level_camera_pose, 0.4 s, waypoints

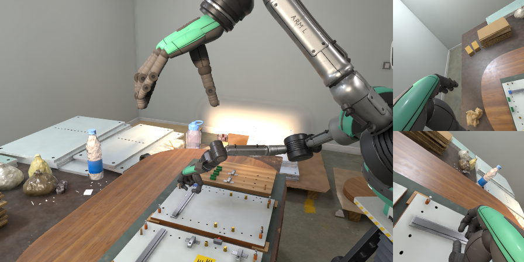R -11 609 1011, -1 100 0, -84 -1 54, 8, tips 17 30 106, 18 63 108, 7 43 74, -10 40 66, -21 40 59. L -26 116 487, 0 100 0, 100 0 4, 96, tips 15 12 123, 21 -106 124, 4 -106 125, -13 -107 122, -28 -104 102. Base. Camera 884, 1 33 94, 100 -2 0
R497652503499600500416499554008t500500500i500500500m500500500r500500500l500500500 L493529372500600500600500504096t500500500i500500500m500500500r500500500l500500500 B500500500

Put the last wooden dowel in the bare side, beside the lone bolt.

R536650520500600500436500577008r500500499l499500500
